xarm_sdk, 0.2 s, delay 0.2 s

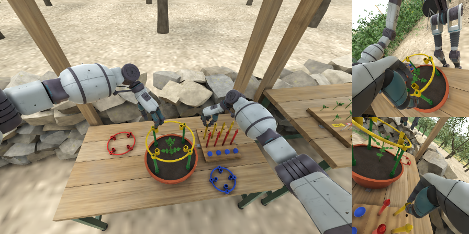R 773 -174 196, 0 1 -100, 20 98 0, 0, tips 21 44 153, 24 70 156, 9 55 93. L 639 158 356, -1 -3 -100, 53 85 -3, 61, tips 21 -18 153, 34 -99 154, 9 -99 154. Head 3 46. Camera 136 3 909, 70 4 -72, 5 -100 0
right.set_servo_cartesian([773.4, -174.1, 195.7, 179.7, -0.3, 168.4])
right.set_gripper_position(0)
right.move_thumb(21.2, 43.6, 153.4)
right.move_index(24.2, 69.7, 155.9)
right.move_middle(8.6, 54.6, 92.7)
left.set_servo_cartesian([639.2, 157.9, 355.5, -178.4, 0.5, 148.1])
left.set_gripper_position(436)
left.move_thumb(21.4, -17.5, 153.1)
left.move_index(33.7, -98.8, 154.2)
left.move_middle(8.9, -99.1, 154.0)
head.move(2.9, 45.9)

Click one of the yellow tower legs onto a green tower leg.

right.set_servo_cartesian([772.9, -173.8, 195.6, 179.8, -0.3, 168.4])
right.set_gripper_position(2)
right.move_thumb(22.6, 52.9, 150.4)
right.move_index(26.4, 60.0, 152.2)
right.move_middle(8.6, 53.6, 88.7)
left.set_servo_cartesian([639.7, 211.3, 371.1, -178.5, 0.3, 163.4])
left.set_gripper_position(434)
left.move_thumb(21.6, -17.5, 153.1)
left.move_index(33.9, -98.7, 154.0)
left.move_middle(8.8, -98.4, 154.3)
